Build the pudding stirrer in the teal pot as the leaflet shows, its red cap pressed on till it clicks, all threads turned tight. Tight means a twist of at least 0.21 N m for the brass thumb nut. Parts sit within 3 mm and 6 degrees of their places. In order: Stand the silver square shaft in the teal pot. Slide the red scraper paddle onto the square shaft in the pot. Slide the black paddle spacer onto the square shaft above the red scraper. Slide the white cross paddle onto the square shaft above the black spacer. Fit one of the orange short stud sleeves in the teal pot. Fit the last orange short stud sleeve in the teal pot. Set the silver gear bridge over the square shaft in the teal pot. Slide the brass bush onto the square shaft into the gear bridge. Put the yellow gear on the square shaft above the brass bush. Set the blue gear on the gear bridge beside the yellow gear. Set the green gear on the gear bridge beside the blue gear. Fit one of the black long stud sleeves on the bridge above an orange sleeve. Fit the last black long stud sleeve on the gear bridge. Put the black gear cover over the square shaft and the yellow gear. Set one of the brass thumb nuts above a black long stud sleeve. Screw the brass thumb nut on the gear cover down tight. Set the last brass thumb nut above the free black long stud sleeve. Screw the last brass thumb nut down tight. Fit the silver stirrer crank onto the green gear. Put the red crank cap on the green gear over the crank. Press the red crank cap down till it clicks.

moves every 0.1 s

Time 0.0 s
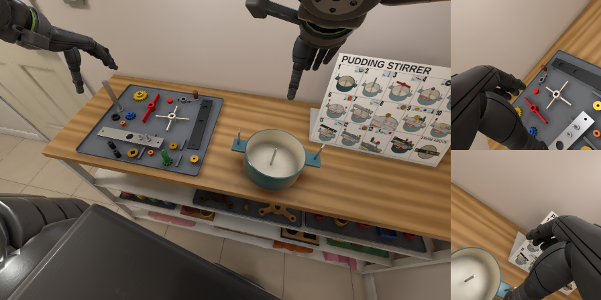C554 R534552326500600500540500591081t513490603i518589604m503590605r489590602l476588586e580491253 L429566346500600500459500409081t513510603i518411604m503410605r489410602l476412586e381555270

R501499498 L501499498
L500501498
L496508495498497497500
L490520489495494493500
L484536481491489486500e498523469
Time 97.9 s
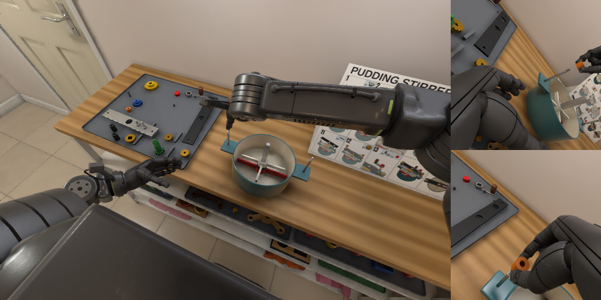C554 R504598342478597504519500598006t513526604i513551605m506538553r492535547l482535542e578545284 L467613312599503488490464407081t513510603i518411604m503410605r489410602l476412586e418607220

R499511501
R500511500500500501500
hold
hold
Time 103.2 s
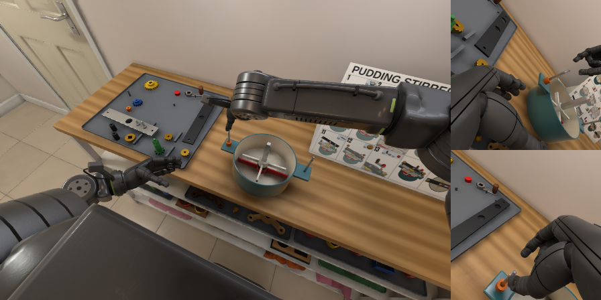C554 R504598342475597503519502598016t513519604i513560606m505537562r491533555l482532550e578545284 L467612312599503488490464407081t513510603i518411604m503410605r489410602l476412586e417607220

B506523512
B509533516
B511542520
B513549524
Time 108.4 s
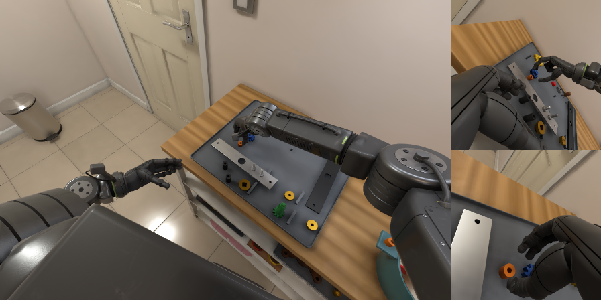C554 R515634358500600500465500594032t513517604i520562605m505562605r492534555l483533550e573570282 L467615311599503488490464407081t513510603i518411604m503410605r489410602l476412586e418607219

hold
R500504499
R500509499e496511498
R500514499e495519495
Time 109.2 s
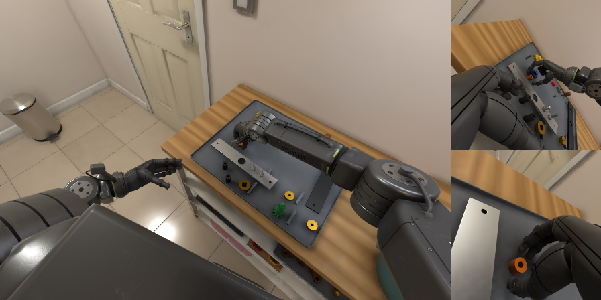C554 R515641358500600500465500594032t513517604i520562605m505562605r492534556l483533550e571577280 L467615311599503488490464407081t513510603i518411604m503410605r489410602l476412586e418607219

R500504499
R500502499
hold
hold
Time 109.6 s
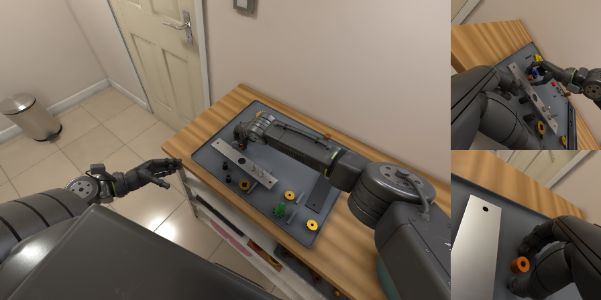C554 R515642358500600500465500594032t513517604i520562605m505562605r492534556l483533550e570579280 L467615312599503488490464407081t513510603i518411604m503410605r489410602l476412586e418607220

Rt500502500i500497500m500497500
Rt500505500i500495500m500495500
Rm500495500
Rt500504500i500495500m500495500
Rt500503500i500495500m500495500
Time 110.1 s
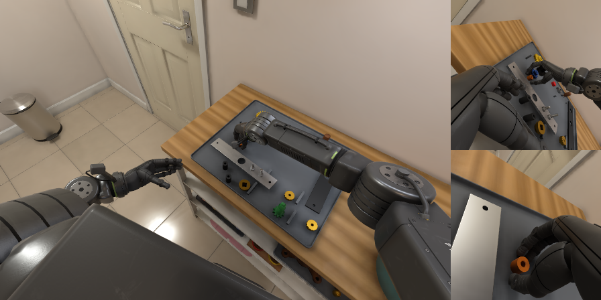C554 R515642358500600500465500594021t513522604i520556605m505555605r492534556l483533550e570579280 L467615312599503488490464407081t513510603i518411604m503410605r489410602l476412586e418607219

Rt500503500i500495500m500495500
Rt500503500i500495500m500495500
Rt500503500i500495500m500495500
Rt500504500i500495500m500495500
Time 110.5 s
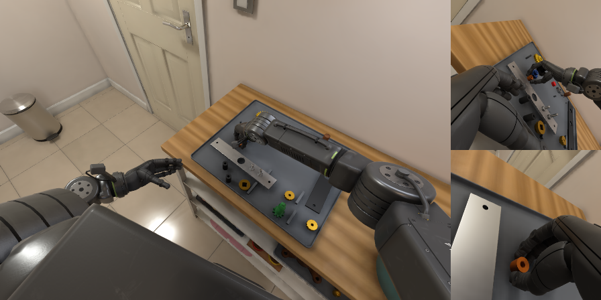C554 R515642358500600500465500594014t513524604i520550606m505550606r492534556l483533550e570579280 L467615312599503488490464407081t513510603i518411604m503410605r489410602l476412586e418607220

Rt500499500m500499500
Rt500505499i499498499m500498499r500500499
Rt501510497i499497498m500497498r500500498l500500498
Rr500500497
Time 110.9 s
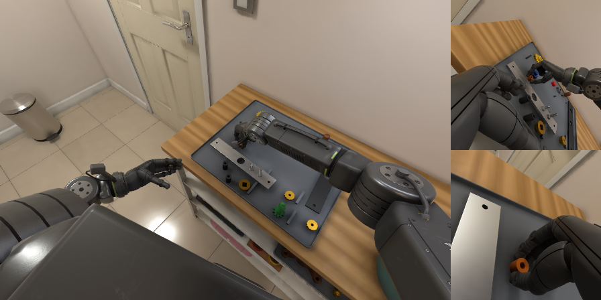C554 R515642358500600500465500594012t512525604i520549605m505549605r492534555l482533549e570579280 L467615312599503488490464407081t513510603i518411604m503410605r489410602l476412586e418607220

Rt501510497i499496498m500496498l501500498
R500497498t501509498i499495499r500500498l501500498
R500488498m500495498r500500498
R502476498r500500498l500500498
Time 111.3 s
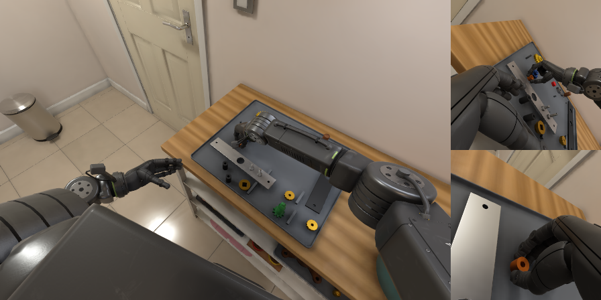C554 R515641358500600500465500594011t513526604i520549606m506549605r492534552l483533547e571578280 L467615311599503488490464407081t513510603i518411604m503410605r489410602l476412586e418607219

R506461494
R512452488500501500500t501510497i499495498r500500498l500500498
R520448479500502500500i499494498m499495498r500500498
R528450472500504500500r500500498l500501498e544475489
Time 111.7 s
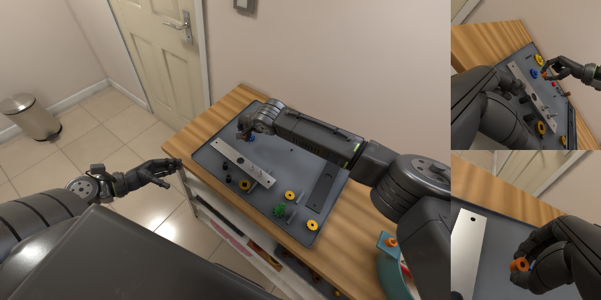C554 R519627355500600501466499594011t513526604i520549605m506549605r492534550l482533545e580572279 L467615311599503488490464407081t513510603i518411604m503410605r489410602l476412586e418607219

R534453467499505500500r500501498e547474484
R536456464499505500500e546475480
R537457463499505500500
R537459462499506500500
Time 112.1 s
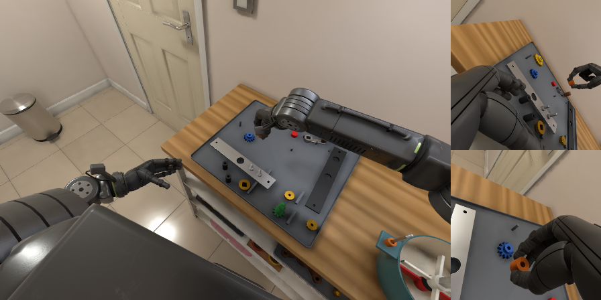C554 R532609342500600501472499596010t513526604i521549605m505548605r492534548l482534543e599562271 L467615312599503488490464407081t513510603i518411604m503410605r489410602l476412586e418607220

R539463461499507500500
R542469459499508500500
R545480457499508500500e539488460
R546490455499508500500e538491455
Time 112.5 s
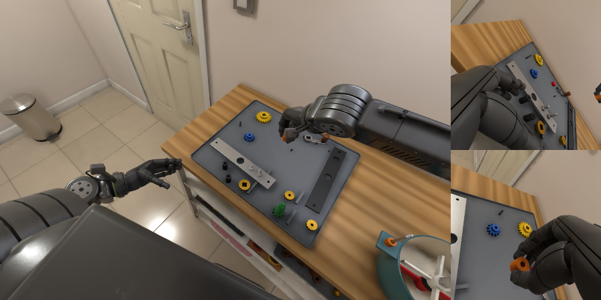C554 R544600330500600501480499598010t513526604i521549605m505548605r492534548l482534543e610559261 L467615312599503488490464407081t513510603i518411604m503410605r489410602l476412586e418607220

R542496458499508500500
R536499464499507500500
R523500477
R511500488
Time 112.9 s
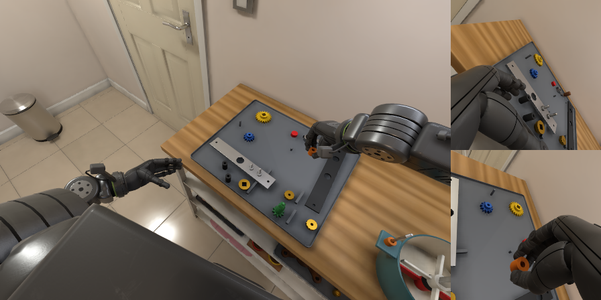C554 R557599318499600501488499599010t513526604i521549605m505548605r492534548l482534543e619557248 L467614312599503488490464407081t513510603i518411604m503410605r489410602l476412586e418607220

R503500496
hold
hold
hold
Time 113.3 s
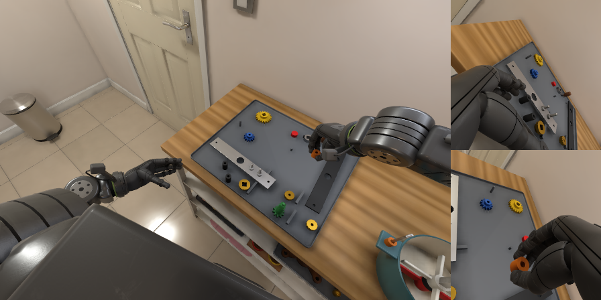C554 R558599317500600500489500599010t513526604i521549605m505548605r492534548l482534543e620557247 L467614312599503488490464407081t513510603i518411604m503410605r489410602l476412586e418607220

B498495497
B496485493
R501499498500501500500 B493474488
B490464483
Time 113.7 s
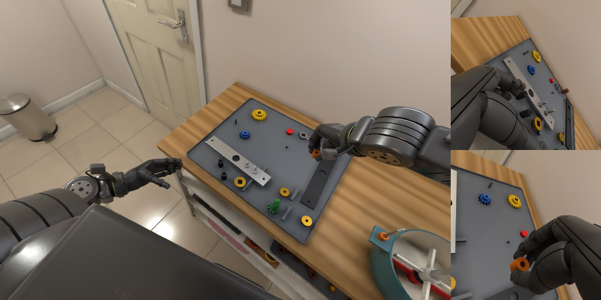C554 R558599317500600500489500599010t513526604i521549605m505548605r492534548l482534543e622557245 L467615311599503488490464407081t513510603i518411604m503410605r489410602l476412586e420607218

B486455478
B484447475
B482442472
B481438469
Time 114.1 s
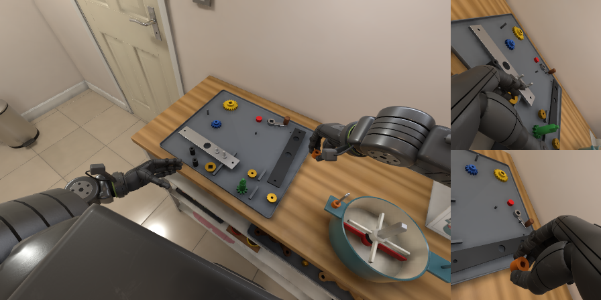C554 R558599317500600500490500599010t513526604i521549605m505548605r492534548l482534543e620557246 L467614311599503488490464407081t513510603i518411604m503410605r489410602l476412586e418607219

B480435468
B480434468
B480435469
B481439470
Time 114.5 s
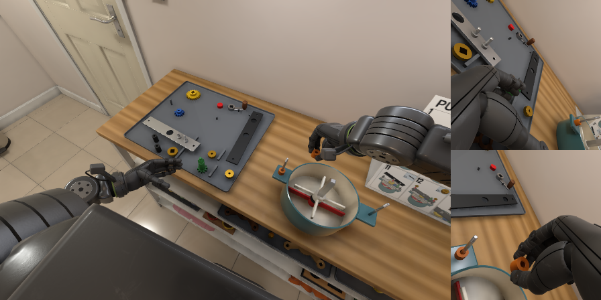C554 R557599318500600500490500599010t513526604i521549605m505548605r492534548l482534543e619557247 L466614312599503488490464407081t513510603i518411604m503410605r489410602l476412586e417607220

B483443472
B485450475
B488458479
Rt502510497i498493497r499501499l500501500 B490467484
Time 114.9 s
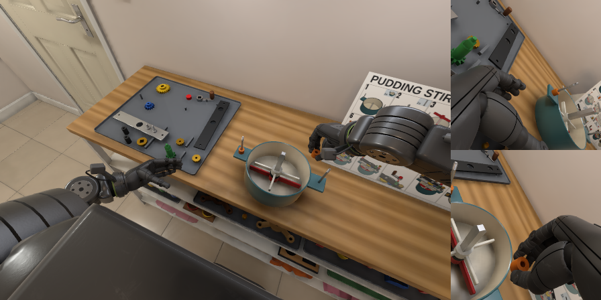C554 R557599318499600500490500599010t513526604i521549605m505548605r492534548l482534543e619557248 L466614312599504488490464407081t513510603i518411604m503410605r489410602l476412586e417607221

B493476489
B496487494
hold
hold
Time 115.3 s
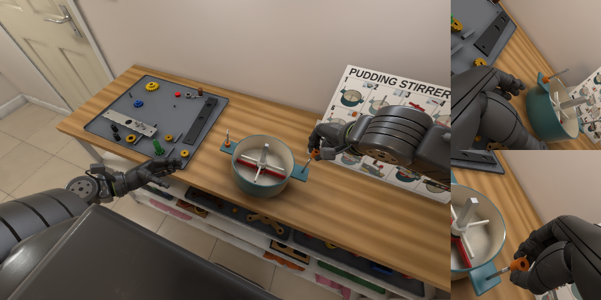C554 R557599318500600500490500599010t513526604i520549605m505548605r491535547l482535543e619557248 L466614312599503488490464407081t513510603i518411604m503410605r489410602l476412586e417607221

Rm500497499r500501500l500501499
hold
hold
Rt501507498i499495498m500498499
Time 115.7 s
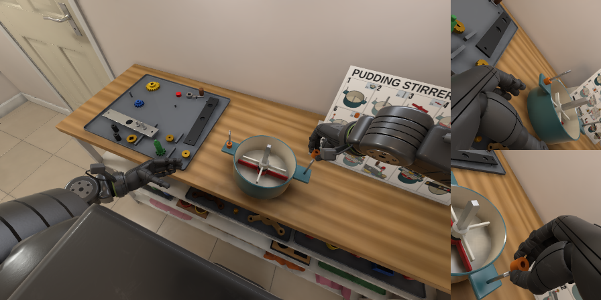C554 R558599318500600500490500599010t513526604i520549605m505548605r491536547l481536542e620557247 L467614312599503488490464407081t513510603i518411604m503410605r489410602l476412586e418607220

Rl500499501
Rr500500501
Ri499495499
hold
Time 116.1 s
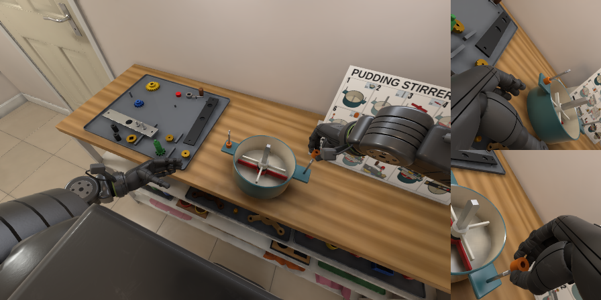C554 R558599318500600500490500599011t513526604i520549605m505548605r491536548l481535543e620557247 L467614312599503488490464407081t513510603i518411604m503410605r489410602l476412586e418607220

hold
R501506498501500499500
R501511498
R501511498
